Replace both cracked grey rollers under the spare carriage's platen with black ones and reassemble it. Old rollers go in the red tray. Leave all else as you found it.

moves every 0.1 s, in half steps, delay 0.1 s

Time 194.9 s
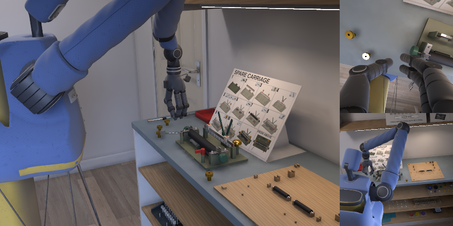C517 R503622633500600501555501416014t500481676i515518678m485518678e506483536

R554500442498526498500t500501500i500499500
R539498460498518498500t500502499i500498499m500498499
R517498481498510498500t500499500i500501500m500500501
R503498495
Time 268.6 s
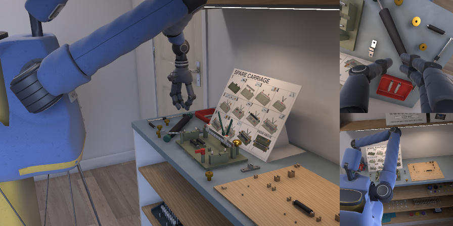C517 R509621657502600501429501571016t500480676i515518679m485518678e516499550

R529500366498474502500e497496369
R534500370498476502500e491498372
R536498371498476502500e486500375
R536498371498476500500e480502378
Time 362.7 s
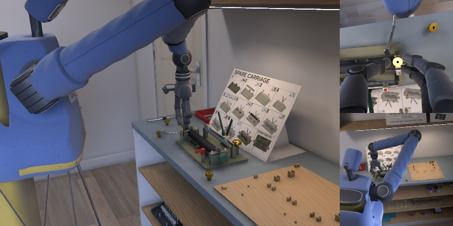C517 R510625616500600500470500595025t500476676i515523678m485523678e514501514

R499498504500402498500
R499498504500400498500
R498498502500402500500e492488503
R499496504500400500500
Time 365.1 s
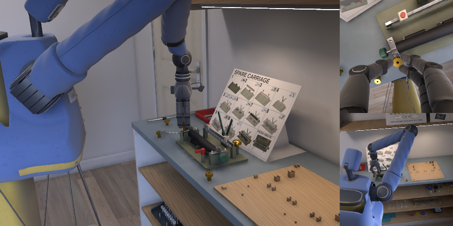C517 R510626618500600500485500401014t500482675i515518678m485517677e507487521

R500498500500600500500t500509497m500493498
R500498500500600500500i500493498e512520488
R500498498500600500500t500510497i500492498m500493498
R500498498498600502500i500491497e511520490
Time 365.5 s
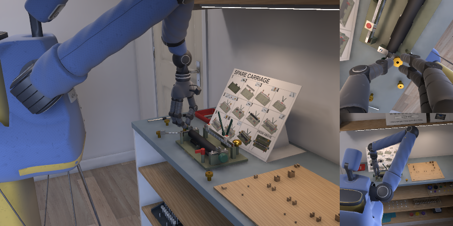C517 R510626617500600500418501443012t500482676i515518678m485516677e510492518

R500498498498600502500
R498498498500598500500e509520493
R498500498500598500500
R496500499500600500500t500508497i500493497e511520490
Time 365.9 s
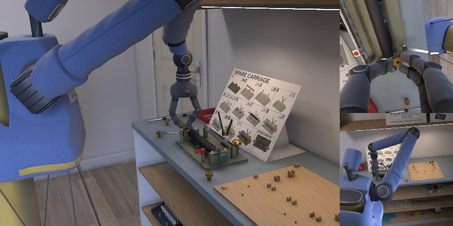C517 R511625617500600500401500510012t500482676i515517678m485516678e511495516

R496500499500600502500m500494498
R496498499498598502500t500507497e509518493
R496500499498600502500i500493498
R494498501500600500500t500508497e507518493
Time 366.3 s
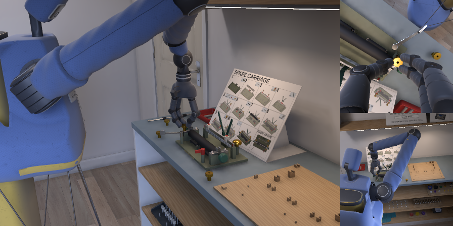C517 R511626616500600500432500573013t500482676i515518678m485516678e513499515

R494498499500600500500t500509497m500493498
R494498501500598500500i500492497e507518493
R494500501500600500500
R494500501500600500500t500508497e509518495
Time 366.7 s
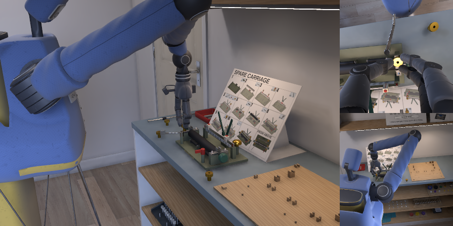C517 R510626616501600500497500600012t500482676i515518678m485516678e514502514

R494500503500600502500t500507497i500493498m500494498
R494498503500600502500e507518495
R496500503500600502500i500494498
R496500503500592500500m500494498e507516495
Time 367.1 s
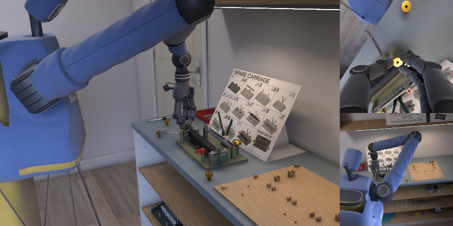C517 R509625616500600500556500583012t500482676i515517678m485517678e516504513

R498500502500560500500t500506498i500496498m500494498
Rt500507497i500496498m500492497
Rt500508497m500491496
Ri500496499m500490496
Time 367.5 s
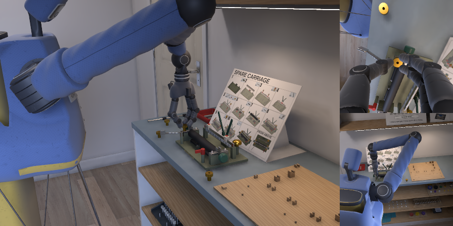C517 R509626617500600500581500558012t500482676i515515677m485518678e517506513

R498498500t500507498i500497499m500492498
R500494500t500502500i500499500m500498500
R500490500t500499500i500501500m500501500
R500484500t500498500i500502500m500502500
R498478500t500497500i500503500m500504500
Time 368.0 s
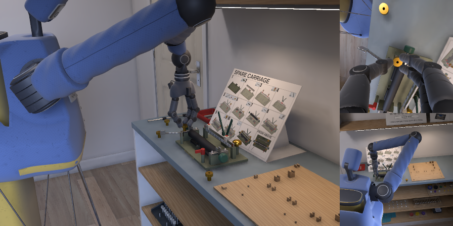C517 R509624616500600500581500558014t500481676i515517677m485519678e516505513

Rt500495500i500505500m500506500
Rt500495500i500506500
R498498502t500496500
Ri500504501
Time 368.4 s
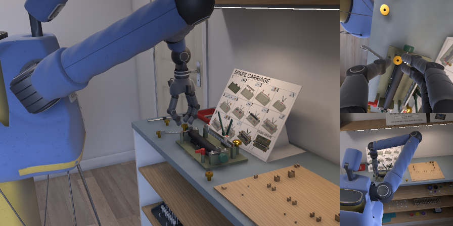C517 R509622616500600500581500558025t500476676i515522677m485524678e516504512

R496496503500496500500t500498501
R493494505500478500500
R487492510500454500500e495490509
R478494517500428500500e495484519
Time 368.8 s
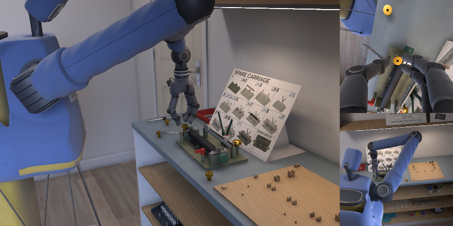C517 R508622617500600500571500570028t500474677i515524678m485525678e515503513

R469496525500410498500e498486527
R464496530500400498500e498484531
R464498528500398500500e496484531
R464498528500396500500e496484531
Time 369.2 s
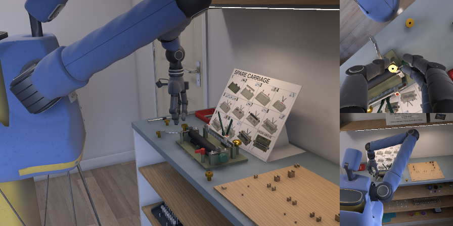C517 R503621622500600500519500598028t500474677i515524678m485525678e515500518

R464498528500396500500e496486531
R466498527500396500500e496486531
R466498527500396500500e496486531
R466498527500396500500e494484531
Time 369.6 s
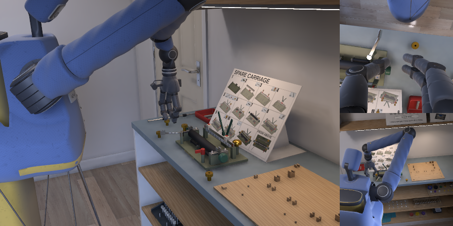C517 R495622628500600500439500579028t500474677i515524678m485525678e513495528

R464498528500396500500e495484533
R466498527500396500500e494486531
R467500525502396500500e494488531
R471506522502396500500e494490527
